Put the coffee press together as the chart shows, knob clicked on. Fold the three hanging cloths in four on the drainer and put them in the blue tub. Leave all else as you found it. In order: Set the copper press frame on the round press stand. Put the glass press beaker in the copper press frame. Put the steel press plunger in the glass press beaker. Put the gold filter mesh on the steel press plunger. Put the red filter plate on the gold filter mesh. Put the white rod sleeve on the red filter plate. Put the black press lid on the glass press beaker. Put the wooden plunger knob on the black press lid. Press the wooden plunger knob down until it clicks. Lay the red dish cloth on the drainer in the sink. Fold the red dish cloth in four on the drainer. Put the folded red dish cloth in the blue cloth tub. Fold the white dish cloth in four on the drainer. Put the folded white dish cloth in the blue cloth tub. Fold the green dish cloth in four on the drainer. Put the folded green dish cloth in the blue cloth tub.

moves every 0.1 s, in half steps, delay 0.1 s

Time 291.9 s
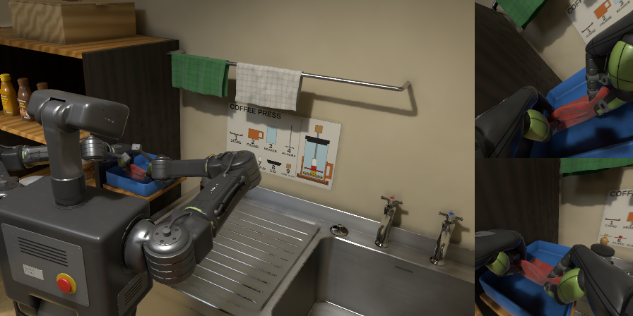C524 R429660575446573542535474590000t517529624i518545623m506545563r490543556l478542551e507613490 L408660586510591540470541414000t515460623i516445624m506455562r490457556l478458551e322630523

hold
R501498496t499514496i502489495m500500501r500500501 L501498496t502490496i502511496m500500501
R500498494t499506498i500503500m500499505r500499502l501499503 Lt501500499i500501499m500500502r500502504l501501503
Rt498498500i498519502m500498508r500499505l501497505 L500496494t500511501i499490501m500501507r500504506l501502507
R499496491t499495500i497524502m500500506r500498505l500499504 L497496490t500515501i498486501m500501510r500501505l500502505
R498496489t499493501i498521501m500500506l500499503 L497494490i499487501r500500503
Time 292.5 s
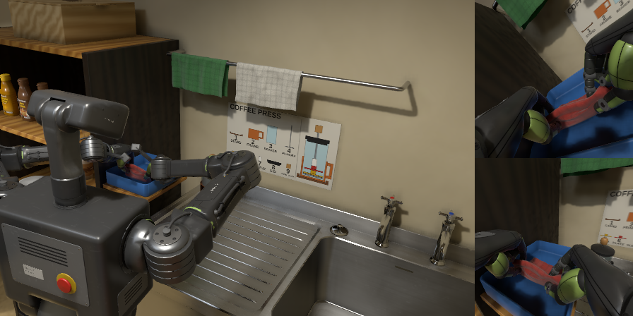C524 R428660574446573542535474590005t516530624i517556625m506543569r490542560l479539555e507613490 L408660585510591540470541414003t515466623i516440624m506456567r490460561l479460556e322630523

R496494488i499509500m500500504r500500502 L497492490m500500505r500500502l500500502
R495492490m500500502r500500502l500500502 L495490490t500502501r500501503
R497490490i500499500m500500501r500500502 L495488490r500500502
R497486490r500500502l500500502 L497484490r500500502l500500501
R498480493t500501500r500500502 L501480492
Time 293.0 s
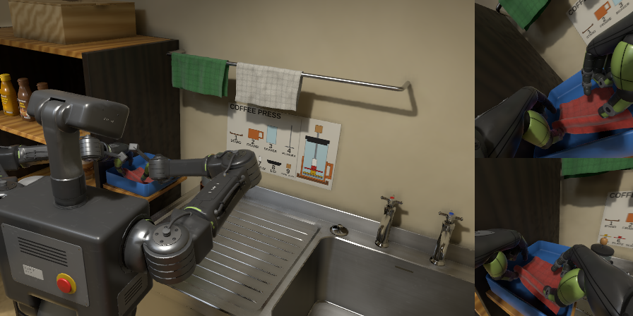C524 R427658572446573542535474590018t515524624i515570625m506543574r490541564l478539558e508612489 L406658583510591540470541414018t515476625i515430625m507457574r490460565l478460559e320630521

R503472493502500501500l501500501 L503472493i500501501
R507466492503500503500r500499501 L505464491i500501500
R514456491502498505500r500499501 L513456490
R519448490 L521446491
R528444487500498504500 L530442490e525474518
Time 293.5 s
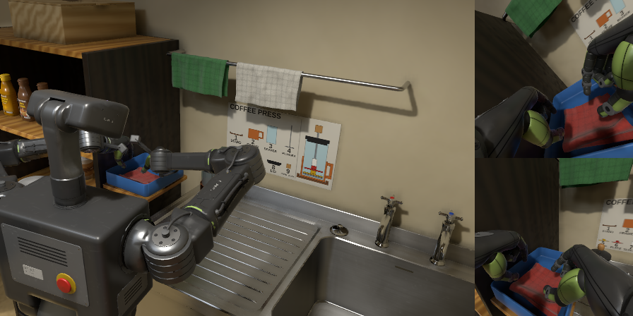C524 R429648571444571542535474590017t515525624i515570625m506543574r490540566l479539559e511606486 L408648582510591540470541414017t515476625i515431625m507457574r490460566l478461559e323626523

R533444487502498505500 L533442487e531472521
R534452490 L533452487e535476520
R530464490 L530462490
R517478494 L517478494
hold
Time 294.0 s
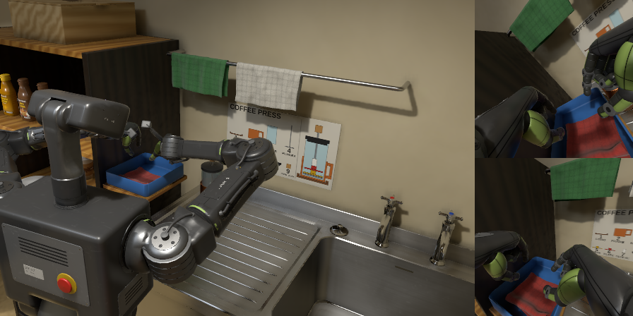C524 R437637569442569542535474590017t515525624i515570625m506543574r490540566l479539559e517600480 L416636580510591540470541414017t515476625i515431625m507457574r490460566l478461559e330621528

hold
hold
hold
hold
hold
R504498495
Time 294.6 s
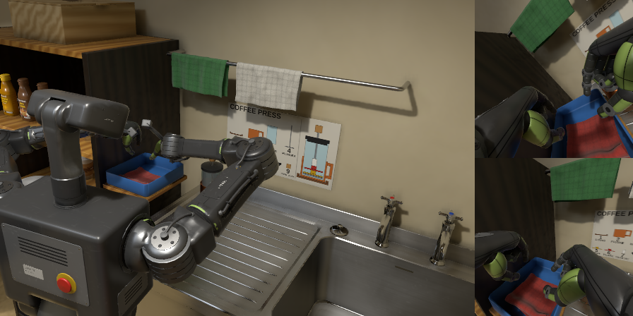C524 R437637569442570542535474590017t515525624i515570625m506543574r490540566l479539559e517600480 L416637580510591540470541414017t515476625i515431625m507457574r490460566l478461559e330621528

hold
R501498496
hold
hold
Re500510504
Re510538508
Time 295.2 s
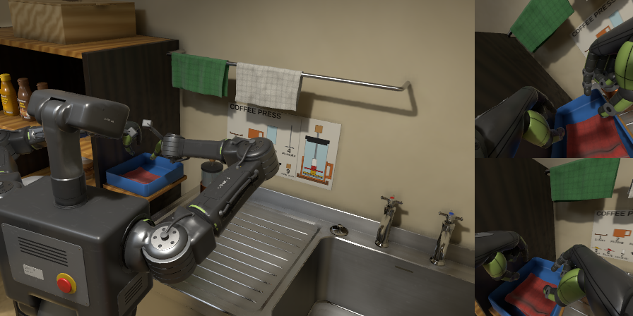C524 R437637569442570542535474590017t515525624i515570625m506543574r490540566l479539559e517600480 L416637580510591540470541414017t515476625i515431625m507457574r490460566l478461559e330621528

Re515564512
Re512572513
Re505576515 L503496497
R501498498e501578513
Re492578514
